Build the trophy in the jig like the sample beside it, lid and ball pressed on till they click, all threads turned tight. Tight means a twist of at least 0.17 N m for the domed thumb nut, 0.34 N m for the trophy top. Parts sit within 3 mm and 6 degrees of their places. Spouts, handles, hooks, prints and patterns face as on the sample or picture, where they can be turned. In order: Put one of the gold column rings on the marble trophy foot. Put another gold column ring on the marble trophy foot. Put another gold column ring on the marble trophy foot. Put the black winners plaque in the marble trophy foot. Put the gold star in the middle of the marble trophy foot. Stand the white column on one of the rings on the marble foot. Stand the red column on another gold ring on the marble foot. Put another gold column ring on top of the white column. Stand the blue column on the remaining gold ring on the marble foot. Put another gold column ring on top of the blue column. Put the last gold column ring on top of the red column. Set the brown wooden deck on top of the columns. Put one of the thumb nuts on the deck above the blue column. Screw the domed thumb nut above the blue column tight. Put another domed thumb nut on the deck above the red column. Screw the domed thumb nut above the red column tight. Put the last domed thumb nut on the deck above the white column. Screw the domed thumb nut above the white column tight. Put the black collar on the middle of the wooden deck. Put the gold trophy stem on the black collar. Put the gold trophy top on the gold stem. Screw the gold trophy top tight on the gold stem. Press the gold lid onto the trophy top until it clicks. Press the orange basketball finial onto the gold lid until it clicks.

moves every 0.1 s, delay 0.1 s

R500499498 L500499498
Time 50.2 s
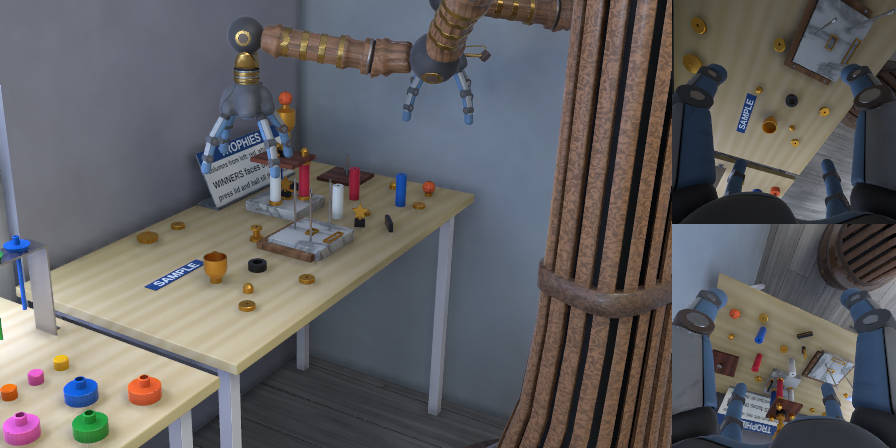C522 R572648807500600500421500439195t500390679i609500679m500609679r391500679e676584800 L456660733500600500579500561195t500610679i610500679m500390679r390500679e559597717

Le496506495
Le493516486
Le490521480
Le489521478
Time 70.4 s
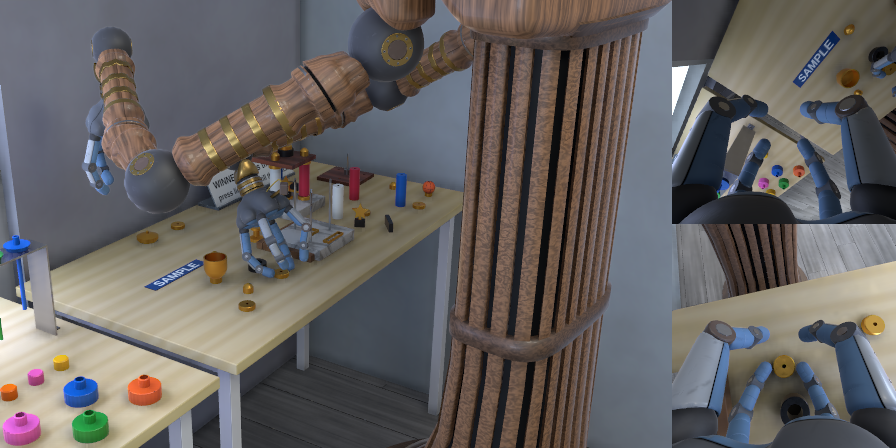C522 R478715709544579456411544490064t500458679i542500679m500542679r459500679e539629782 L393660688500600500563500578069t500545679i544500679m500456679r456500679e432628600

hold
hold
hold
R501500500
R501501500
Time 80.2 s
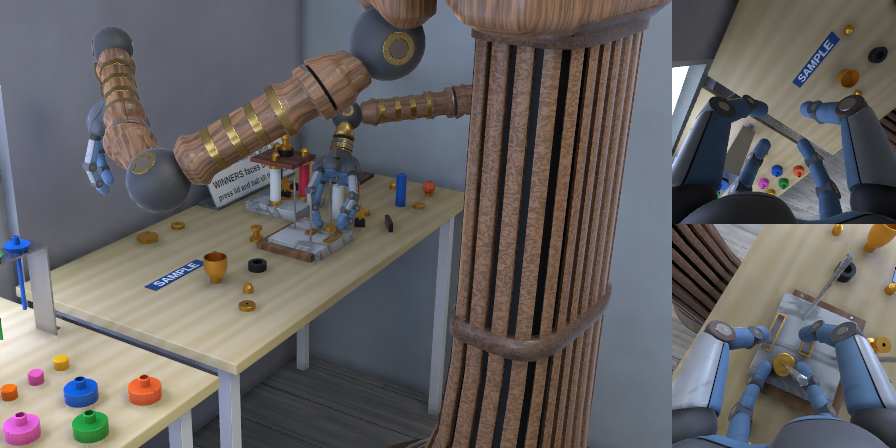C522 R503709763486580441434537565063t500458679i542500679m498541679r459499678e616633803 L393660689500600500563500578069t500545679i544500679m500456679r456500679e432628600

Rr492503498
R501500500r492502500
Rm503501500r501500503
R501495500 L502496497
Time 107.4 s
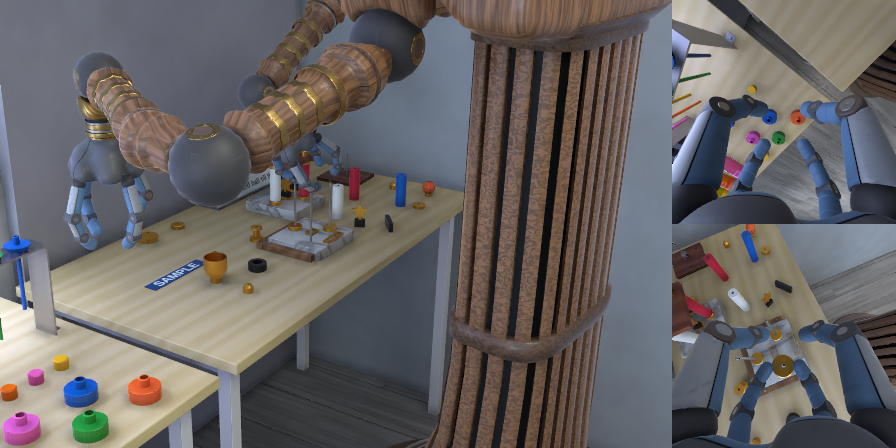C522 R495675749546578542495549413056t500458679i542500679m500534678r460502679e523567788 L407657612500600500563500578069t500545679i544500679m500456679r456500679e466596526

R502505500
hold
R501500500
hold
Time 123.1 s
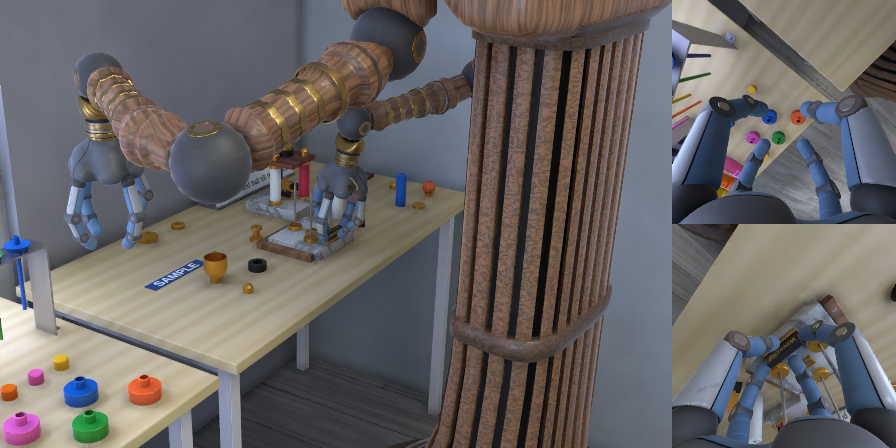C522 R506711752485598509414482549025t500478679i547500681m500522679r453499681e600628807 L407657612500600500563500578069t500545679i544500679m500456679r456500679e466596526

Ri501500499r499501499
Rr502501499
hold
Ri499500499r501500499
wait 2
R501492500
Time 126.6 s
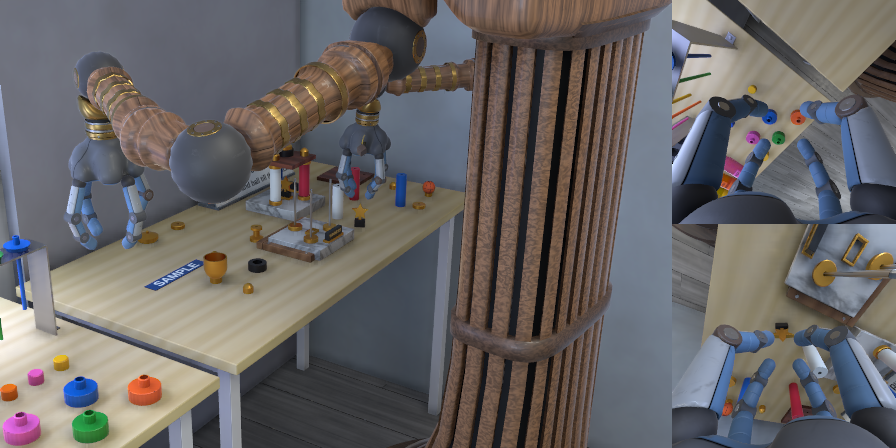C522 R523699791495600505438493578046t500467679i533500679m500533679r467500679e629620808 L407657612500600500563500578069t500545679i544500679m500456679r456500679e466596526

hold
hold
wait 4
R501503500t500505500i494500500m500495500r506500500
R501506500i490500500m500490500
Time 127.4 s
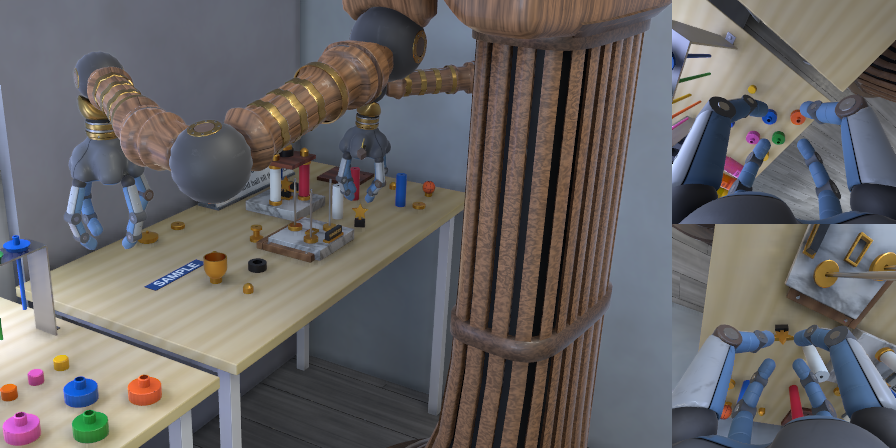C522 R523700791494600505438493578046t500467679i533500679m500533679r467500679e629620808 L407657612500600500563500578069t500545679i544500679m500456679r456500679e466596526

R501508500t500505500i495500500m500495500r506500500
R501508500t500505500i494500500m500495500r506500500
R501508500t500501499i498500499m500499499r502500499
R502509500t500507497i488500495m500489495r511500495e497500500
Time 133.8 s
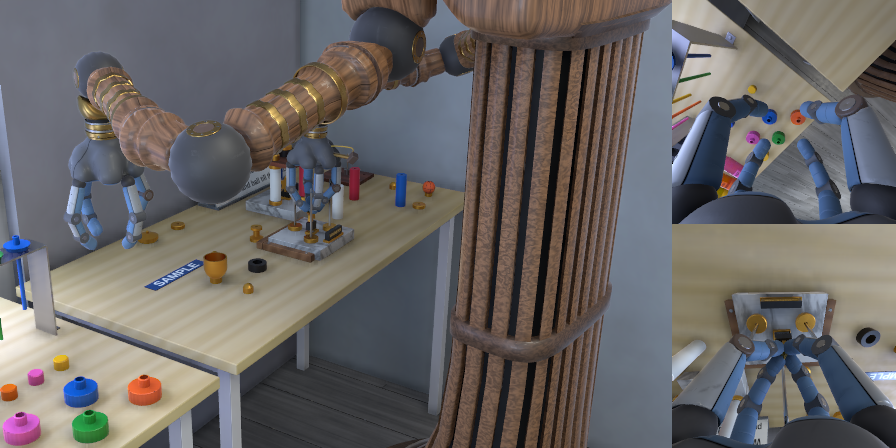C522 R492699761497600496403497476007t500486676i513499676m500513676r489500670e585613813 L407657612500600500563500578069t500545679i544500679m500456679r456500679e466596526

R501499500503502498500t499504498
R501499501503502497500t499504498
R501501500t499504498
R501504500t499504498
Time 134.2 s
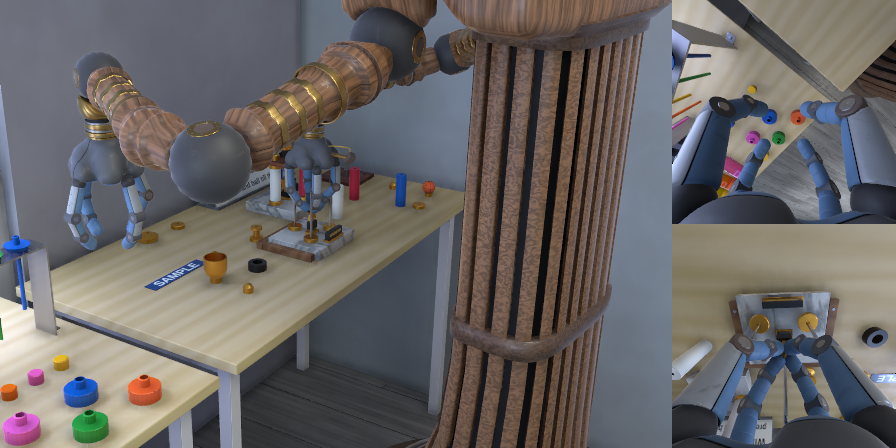C522 R492699761501600499402501478007t500486676i513499676m500513676r489500670e582612812 L407657612500600500563500578069t500545679i544500679m500456679r456500679e466596526

R502506500t499504498
R502505500500501500500t499504498
R501505500t499504498
R501503500t499504498
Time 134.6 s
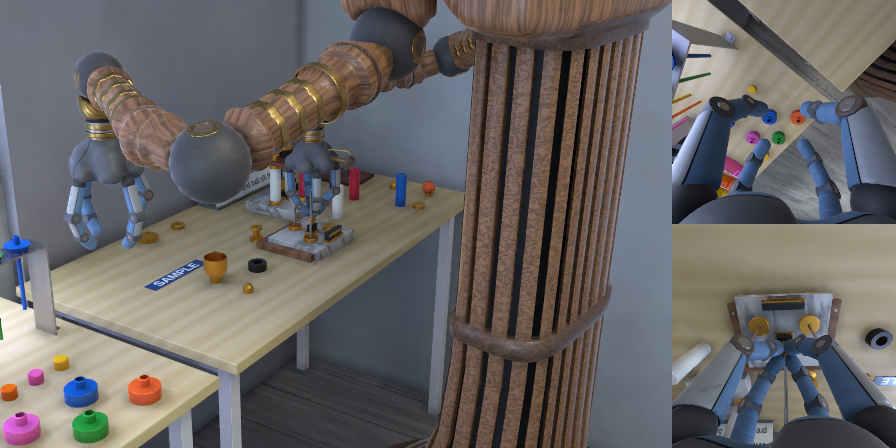C522 R492702761501600499402501479007t500486676i513499676m500513676r489500670e581614812 L407657612500600500563500578069t500545679i544500679m500456679r456500679e466596526

R501501500t499504498i488505493
Rt499504498
Rt499504498
Rt499503498i488504493m501486491
Rt500502499i494503497m500493496r505501497
R501501500t500499500i501500500m500500501r500500501
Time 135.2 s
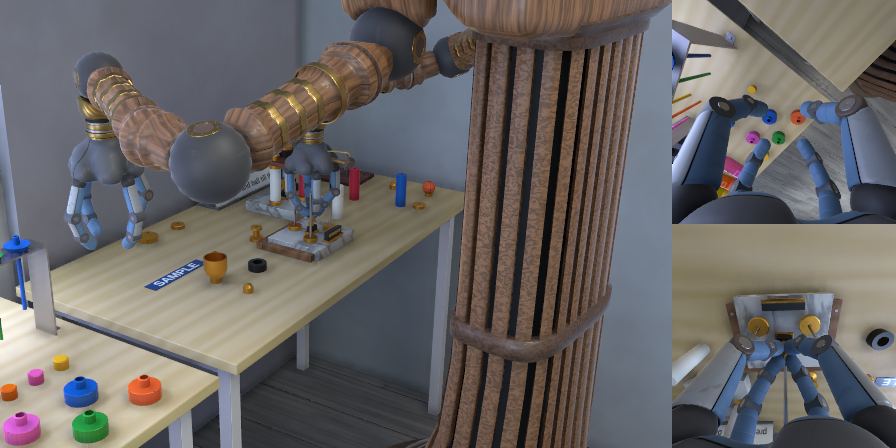C522 R492702761501600499402501479007t500486676i514499676m500513676r489500670e581614812 L407657612500600500563500578069t500545679i544500679m500456679r456500679e466596526

Rm500501500r499500500
R502500500t500498500i502500500m500501500r498500500
Rt500498500i502501500m500502499r497500500
R501499500t500496500i503501500m500503500r496500500
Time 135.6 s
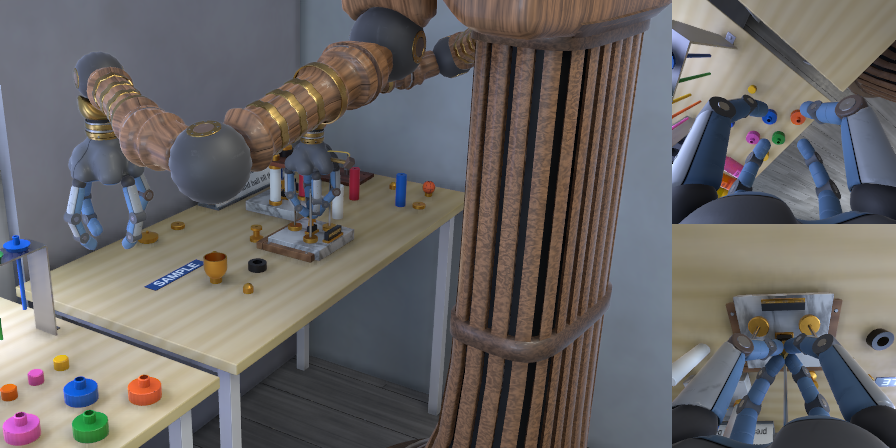C522 R492702761501600499402501479011t500484676i516499677m499515676r487500671e581614812 L407657612500600500563500578069t500545679i544500679m500456679r456500679e466596526

Rt500488501i513501501m500514501r485500504
R501498500t500488502i513501502m501515502r483500506
R502495500t500491502i513501502r486500506
R502491500t500496501i506501501r493500504
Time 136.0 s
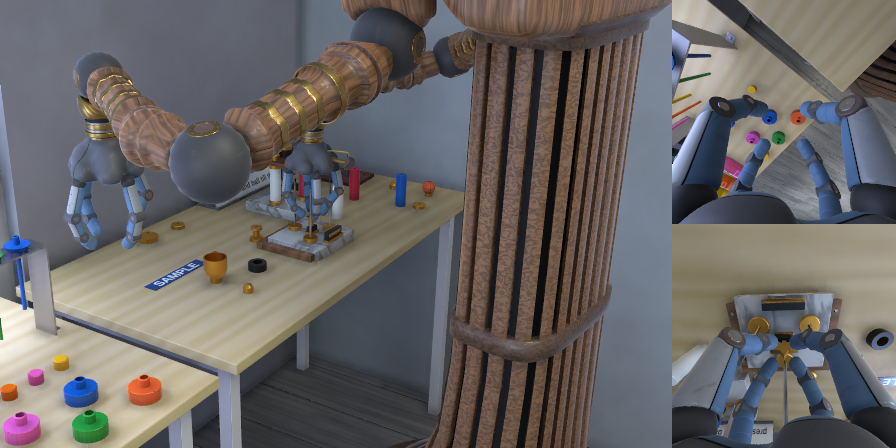C522 R492701761501600500402501479037t500472678i528500678m500529678r471500676e581614812 L407657612500600500563500578069t500545679i544500679m500456679r456500679e466596526

R501480500t500498501i502500501r498500503
R501467500m500500501r501500502e496481506
R501457501
R502451501r501500500
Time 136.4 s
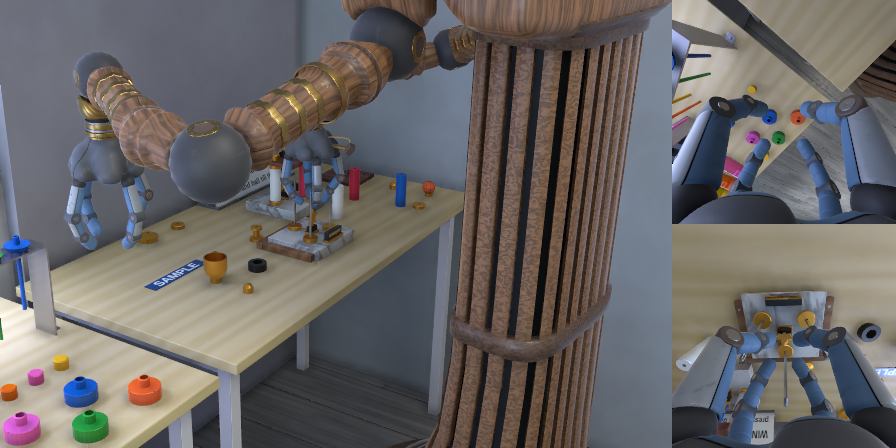C522 R492688761501600500402501479041t500470679i531500679m500531679r469500679e581607814 L407657612500600500563500578069t500545679i544500679m500456679r456500679e466595526

R504452507
R508456517500499500500
R512467530e519477509
R516479540500499500500e529481509
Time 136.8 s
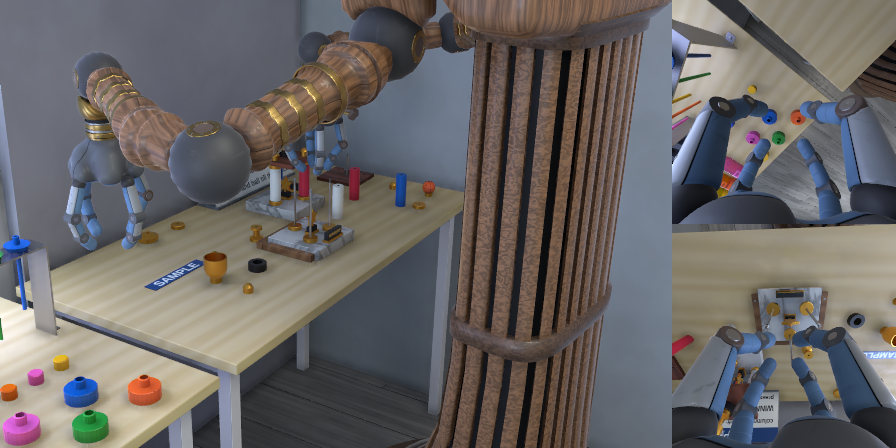C522 R495670768500600500402500478041t500470679i531500679m500530679r470500679e586597818 L407657612500600500563500578069t500545679i544500679m500456679r456500679e466596526

R518490547500499500500e534487507
R519496549500498500500
R519500548
R518504546500499500500
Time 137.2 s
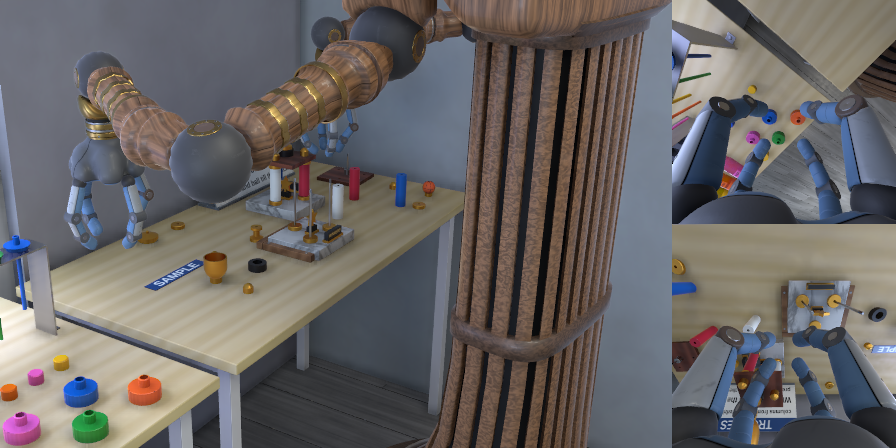C522 R502667789500600500403500476041t500470679i531500679m500530679r470500679e602593820 L407657612500600500563500578069t500545679i544500679m500456679r456500679e466596526

R516511542e524499500
R514520535501499500500
R510527525
R507533514
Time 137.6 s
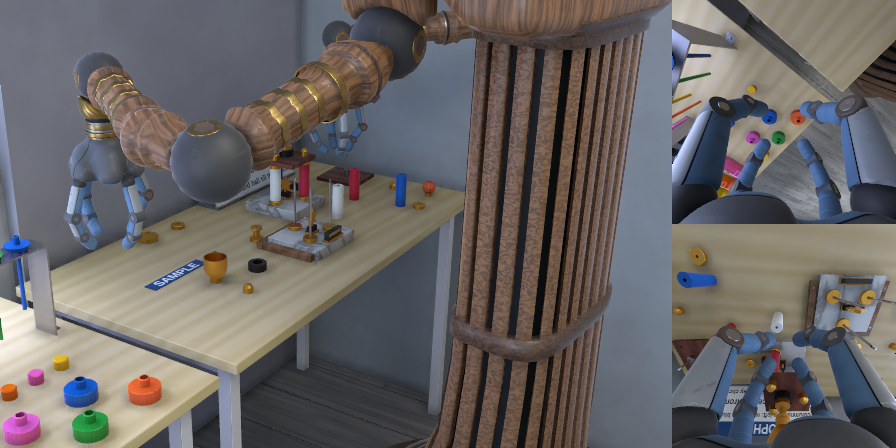C522 R508676804500600499403500475041t500470679i531500679m500530679r470500679e610595820 L407657612500600500563500578069t500545679i544500679m500456679r456500679e466596526

R504534506
R502534502
R501528500e497513497
R501519499e497508498
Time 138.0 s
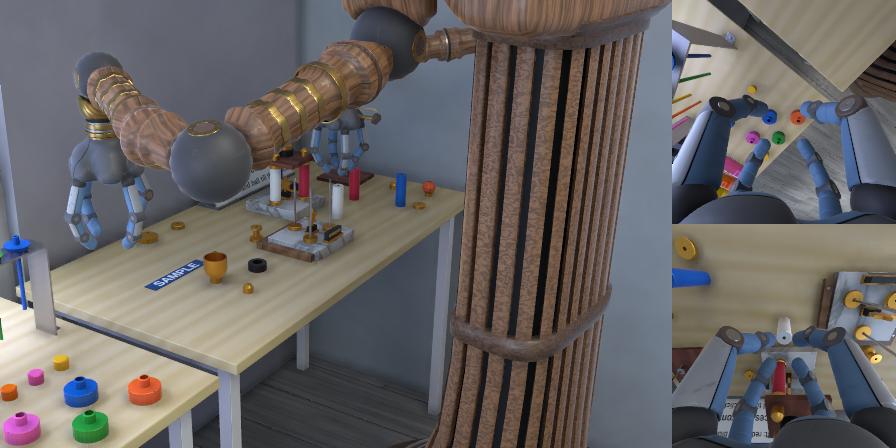C522 R508690806500600500403500475041t500470679i531500679m500530679r470500679e611603818 L407657612500600500563500578069t500545679i544500679m500456679r456500679e466596526

R501510499e498504499
hold
hold
R501499500
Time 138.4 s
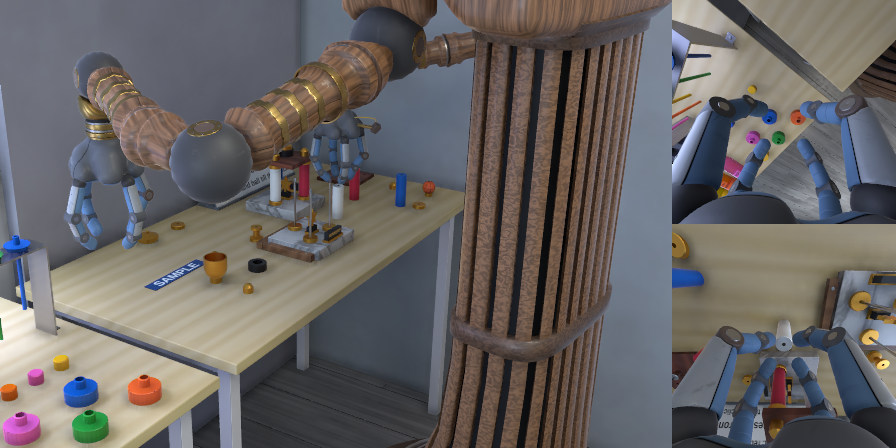C522 R508693806500600500403500475041t500470679i531500679m500530679r470500679e610604818 L407657612500600500563500578069t500545679i544500679m500456679r456500679e466596526

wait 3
R501505500
R501512500
R501518500500499500500
R502520500
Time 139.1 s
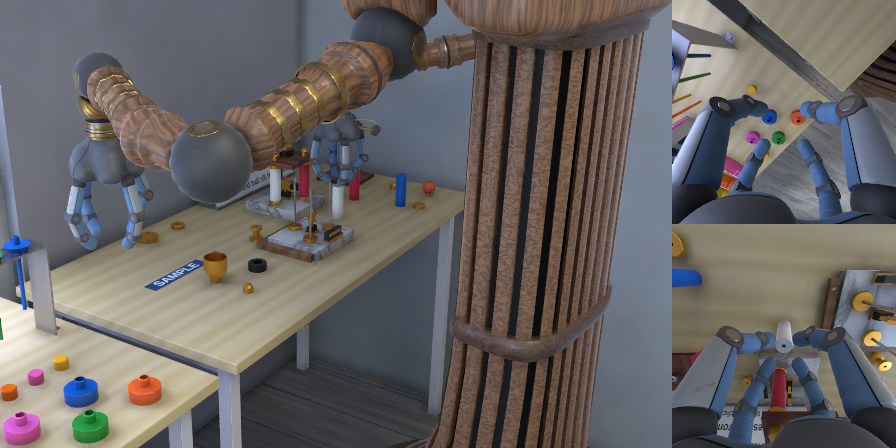C522 R508696806500600500403500475041t500470679i531500679m500530679r470500679e610606817 L407657612500600500563500578069t500545679i544500679m500456679r456500679e466596526

R501516500
R501510500500500501500
R501505500
hold
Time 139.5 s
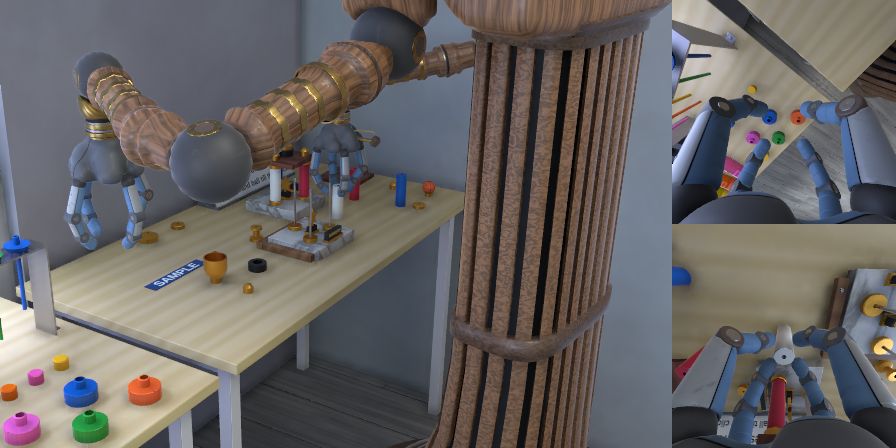C522 R508702806500600500403500474041t500470679i531500679m500530679r470500679e610609816 L407657612500600500563500578069t500545679i544500679m500456679r456500679e466596526

hold
Rt500503500i497500500m500497500r503500500
Rt500505500i495500500m500494500r505500500
Rt500505500i495500500r505500500
Rt500505500i494500500m500494500r506500500
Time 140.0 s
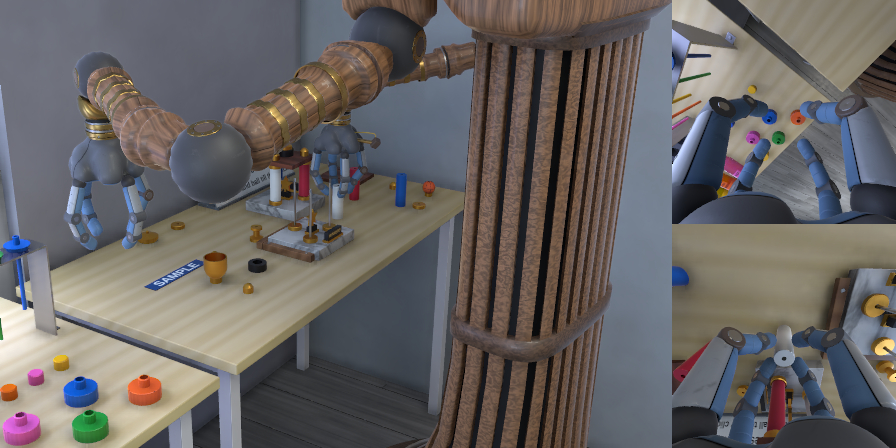C522 R508703806500600500403500474033t500474679i527500679m500527679r473500679e610609816 L407657612500600500563500578069t500545679i544500679m500456679r456500679e466596526

Rt500505500i494500500m500495500r506500500
Rt500502499i496500498m500496498r503500498
Rt500506497i491500495m500490495r509500495
Rt500511494i484500491m500483491r515500491
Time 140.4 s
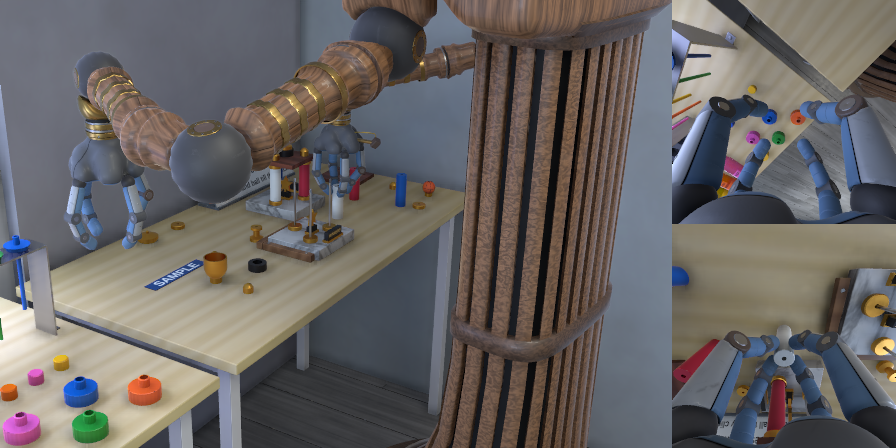C522 R508703806500600500403500474026t500477679i523500679m500522679r477500679e610609816 L407657612500600500563500578069t500545679i544500679m500456679r456500679e466596526

R502499500t500513493i482500490m500481489r518500490
R502494499t500513493i482500490m500481489
R501486499
R497477495e495486505
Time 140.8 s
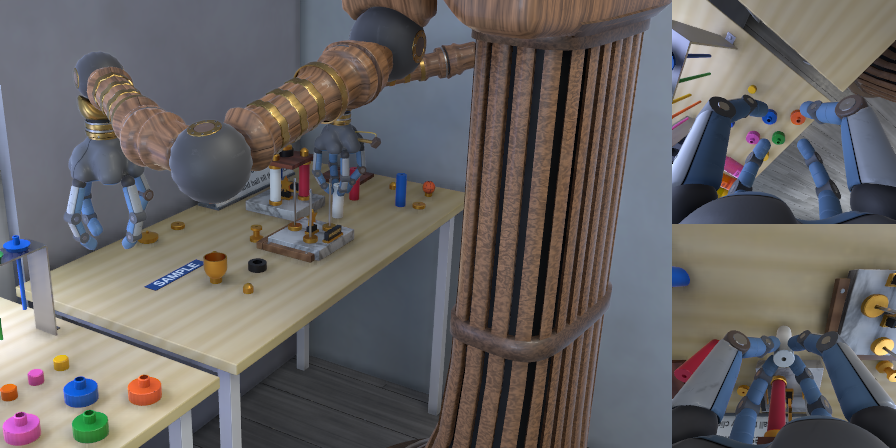C522 R508701806500600500403500474023t500478678i521500678m500521678r479500677e610608816 L407657612500600500563500578069t500545679i544500679m500456679r456500679e466596526

R493469489500499500500t500513493e490483506
R487464480500498500500
R482463473499497500500
R480463471500497500500
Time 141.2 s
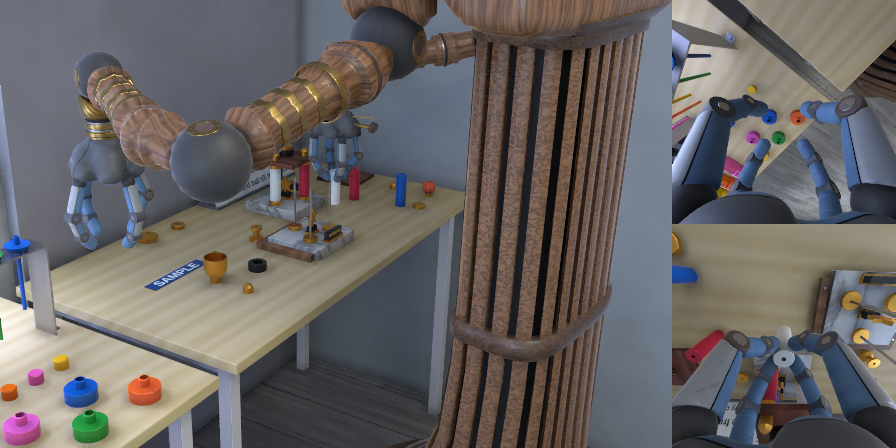C522 R504688799499600500404499472023t500478678i521500678m500521678r479500677e605602818 L407657612500600500563500578069t500545679i544500679m500456679r456500679e466596526

R480465469500497499500
R479466468500497500500e467485502
R479466469499497500500e466483501
R480466469499497500500e466486499
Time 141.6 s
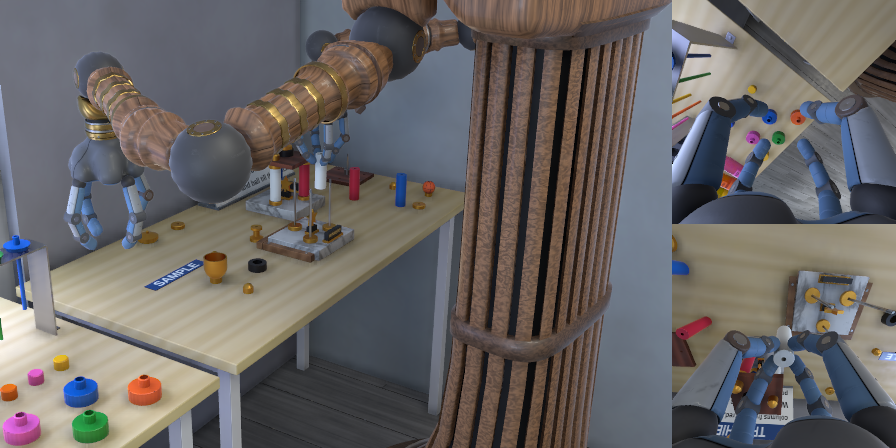C522 R494672786500600501405500468023t500478678i521500678m500521678r479500677e591595819 L407657612500600500563500578069t500545679i544500679m500456679r456500679e466596526

R480466469e466485498
R480469470500497500500
R482475473500497500500
R486486479499498500500
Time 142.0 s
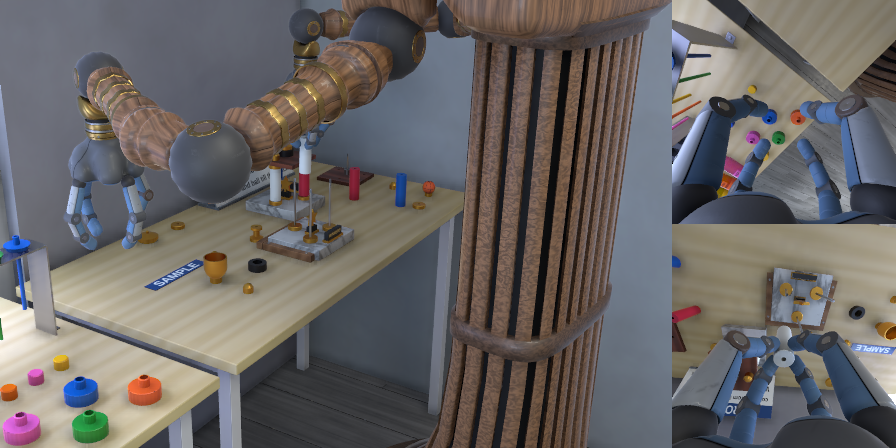C522 R485658772500600501407500464023t500478678i521500678m500521678r479500677e577589818 L407657612500600500563500578069t500545679i544500679m500456679r456500679e466596526

R491497485
R496506493
R500510498500499501500
R502507500
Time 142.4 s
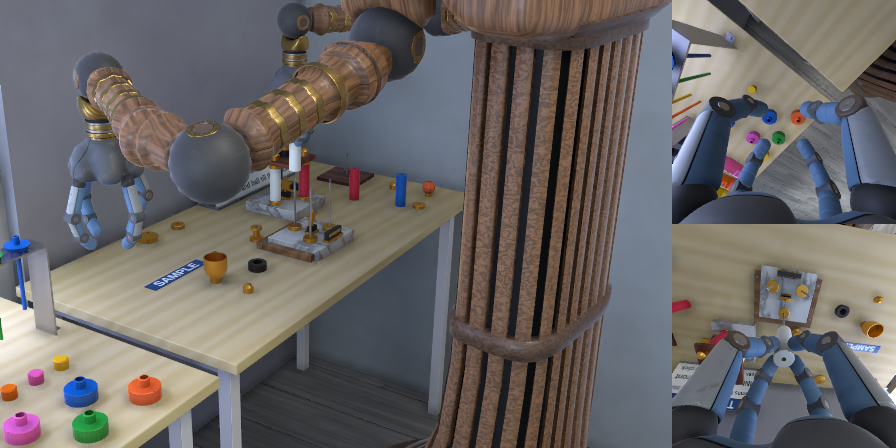C522 R481658767500600500407500463023t500478678i521500678m500521678r479500677e573590817 L407657612500600500563500578069t500545679i544500679m500456679r456500679e466596526

hold
hold
hold
hold
hold
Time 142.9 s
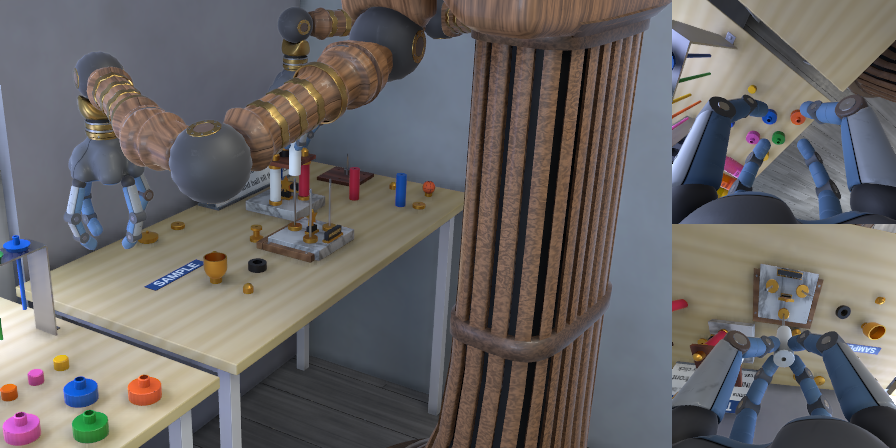C522 R481659767500600500407500462023t500478678i521500678m500521678r479500677e573591817 L407657612500600500563500578069t500545679i544500679m500456679r456500679e466596526

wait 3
R501502501500500499500
R501504501t500514492r516500492
R501505501500500499500
R501505501
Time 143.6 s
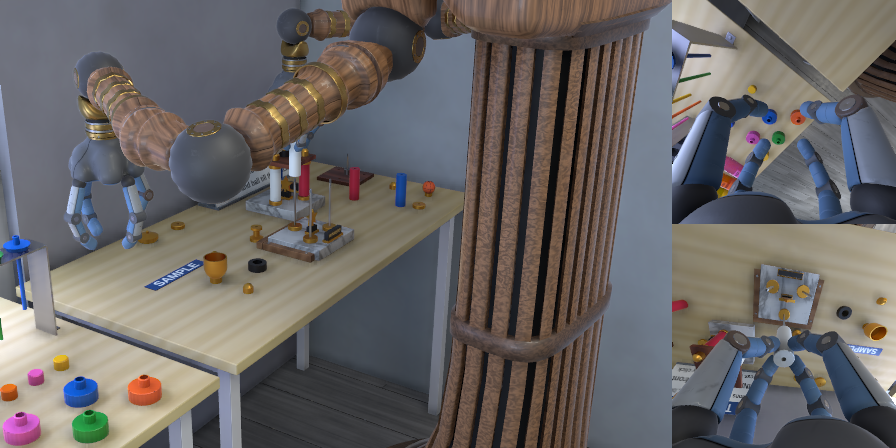C522 R481660767501600500407501462023t500479678i521500678m500521678r479500677e573591816 L407657612500600500563500578069t500545679i544500679m500456679r456500679e466596526

R501505500
R501505500e497500499
R502504500
R502502500
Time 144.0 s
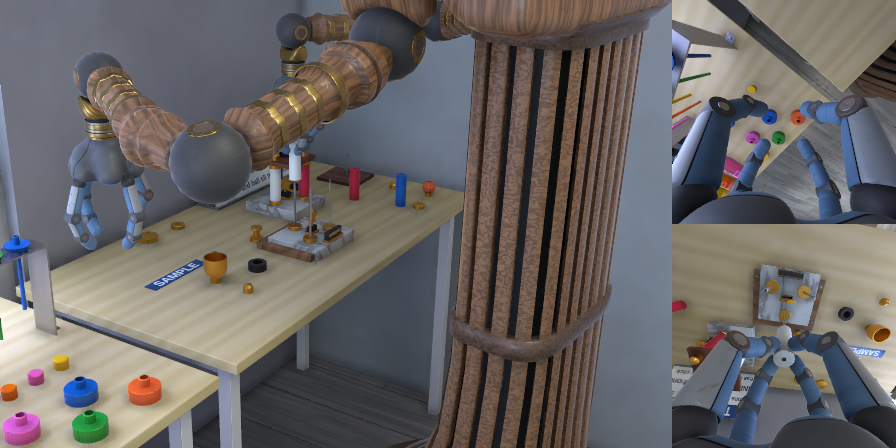C522 R481663767501600500407501462023t500479678i521500678m500521678r479500678e572592816 L407657612500600500563500578069t500545679i544500679m500456679r456500679e466596526

hold
hold
hold
R501503500
R501508500
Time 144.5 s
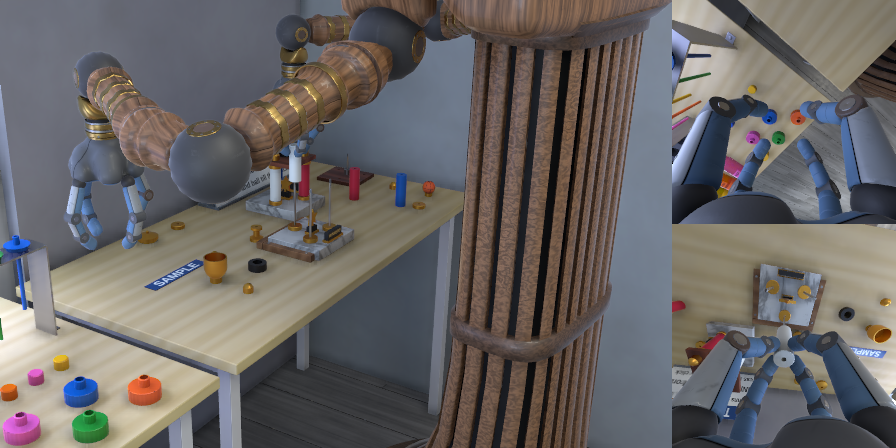C522 R481664767501600500407501462023t500479678i521500678m500521678r479500678e573592816 L407657612500600500563500578069t500545679i544500679m500456679r456500679e466596526

R502514500
R502520500
R501528500
R501534500e498516495
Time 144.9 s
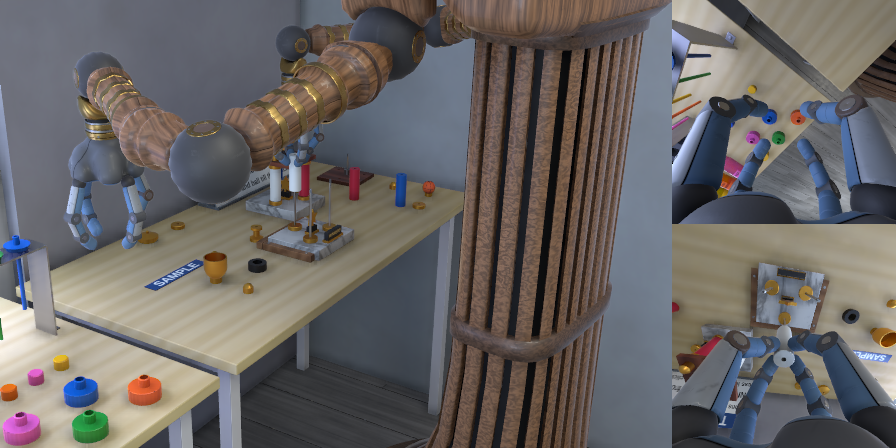C522 R481673767502600500407501462023t500479678i521500678m500521678r479500678e573598815 L407657612500600500563500578069t500545679i544500679m500456679r456500679e466596526

R502537500e498516495
R502535500
R502529500
R501521501
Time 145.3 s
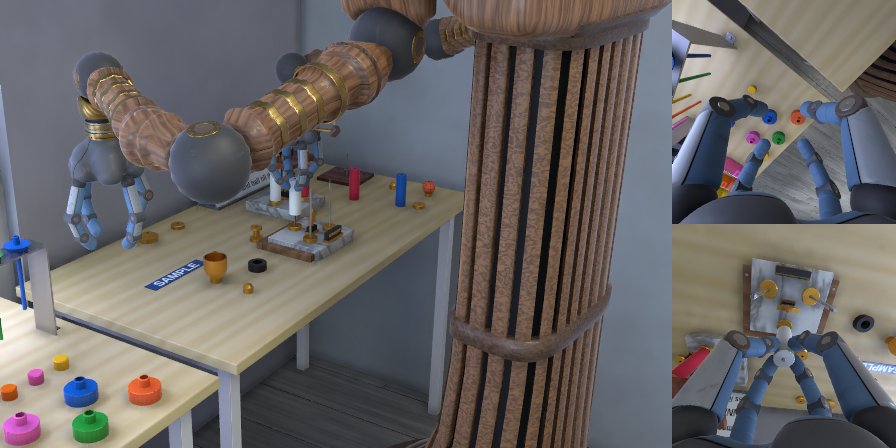C522 R481689768502600500407501462023t500479678i521500678m500521678r479500678e573605813 L407657612500600500563500578069t500545679i544500679m500456679r456500679e466596526

R501514500
R501509500
R501504500
hold
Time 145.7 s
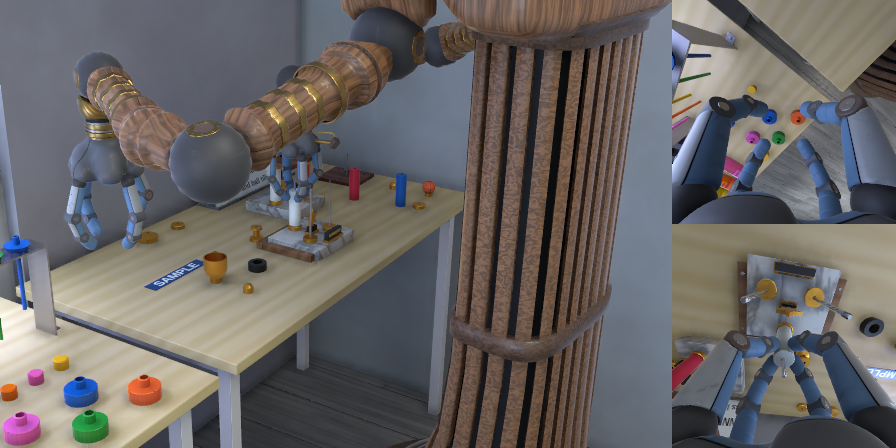C522 R481694768501600500407501462023t500479678i521500678m500521678r479500678e573608812 L407657612500600500563500578069t500545679i544500679m500456679r456500679e466596526

hold
R502500500t500511494i487499493m500486492r512500494
Rt500504498i496500498m500495498r504500498
Rt500499500i501500500m500501500r499500500
Rt500499500i501500500m500501500r499500500
R501499500t500498500i502500500m500501500r498500500
R501498500t500498500i502500500m500502500r498500500
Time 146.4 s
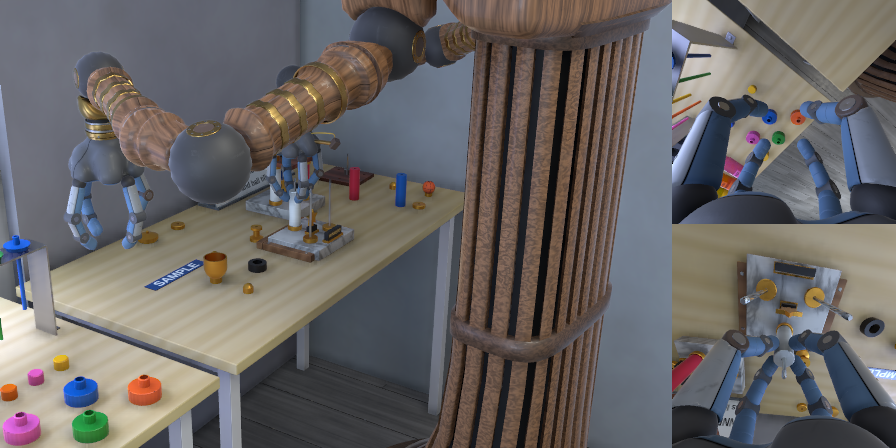C522 R481694767501600500407501462027t500477678i523500678m500523678r477500678e573608812 L407657612500600500563500578069t500545679i544500679m500456679r456500679e466596526

R501493500t500494500i506500500m500506500r494500500
R502486500m500507500
R502474502t500496500e497484504
R504464506i503500501r497500501
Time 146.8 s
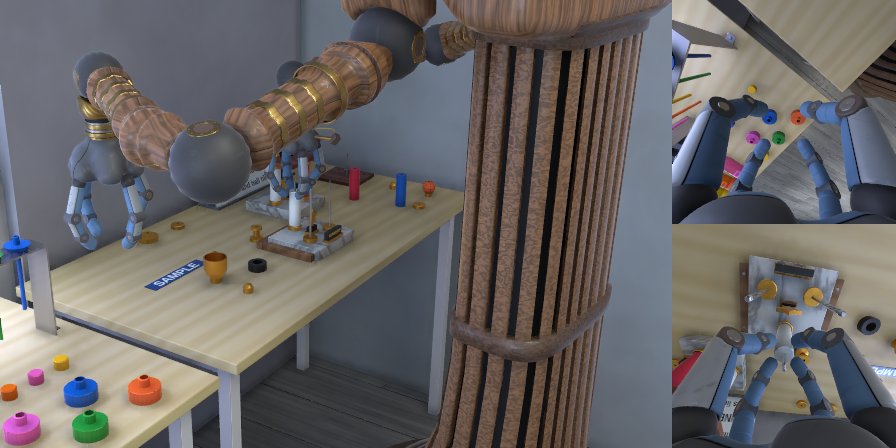C522 R481687768501600500407501462039t500471678i529500678m500529678r471500678e574604813 L407657612500600500563500578069t500545679i544500679m500456679r456500679e466596526

R510464517
R517470529t500499500
R522481538e529486510
R524490545e534488509
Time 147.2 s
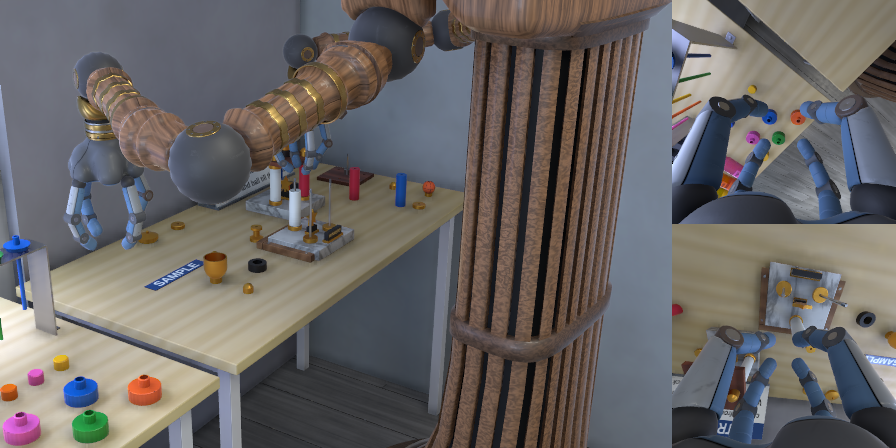C522 R487675779501600500407501462041t500470678i530500679m500530679r470500679e583597818 L407657612500600500563500578069t500545679i544500679m500456679r456500679e466596526

R525497546e533494506
R525499547e532496504
R526500546e531496503
R526499546e530495502
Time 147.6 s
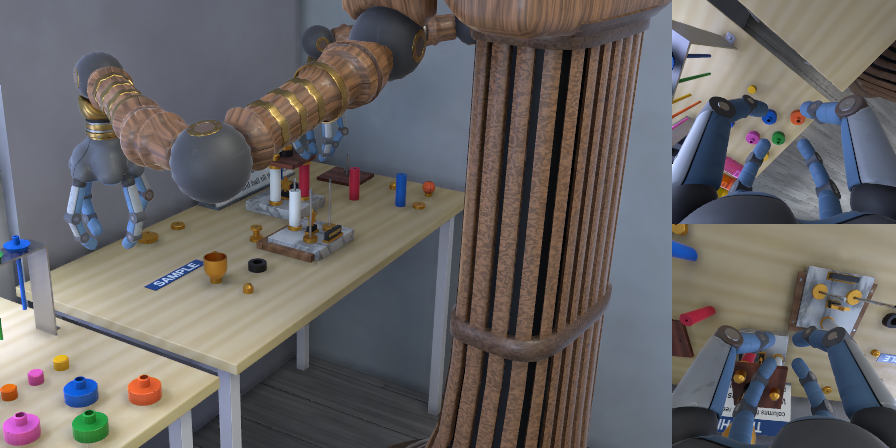C522 R497674799501600500408501462041t500469678i530500679m500530679r470500679e599594820 L407657612500600500563500578069t500545679i544500679m500456679r456500679e466596526

R526500546e529496501
R525500546500500501500e527493501
R525500546
R525499546
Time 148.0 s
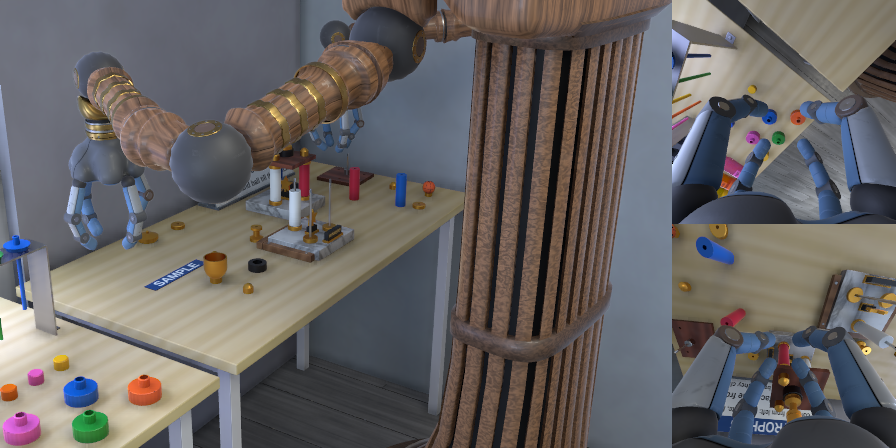C522 R508674820500600499408500462041t500469678i530500679m500530679r470500679e612592820 L407657612500600500563500578069t500545679i544500679m500456679r456500679e466596526

R525502544
R524507542e515500498
R520516536e509503498
R516524528e506509497
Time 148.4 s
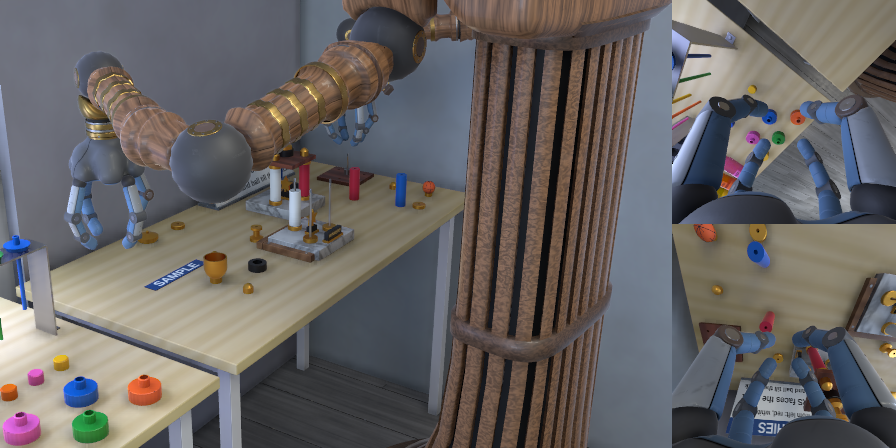C522 R518678838500600499408500462041t500469678i530500679m500530679r470500679e619592819 L407657612500600500563500578069t500545679i544500679m500456679r456500679e466596526

R510531517e500514497
R505532508
R502526502
R501516500
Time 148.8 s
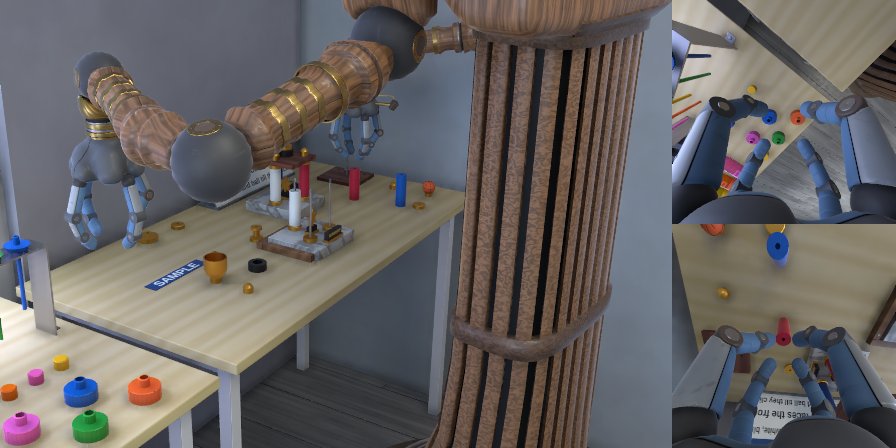C522 R520691843500600499408500462041t500469678i530500679m500530679r470500679e619599818 L407657612500600500563500578069t500545679i544500679m500456679r456500679e466596526

R501507499501500501500
hold
R501499500
hold
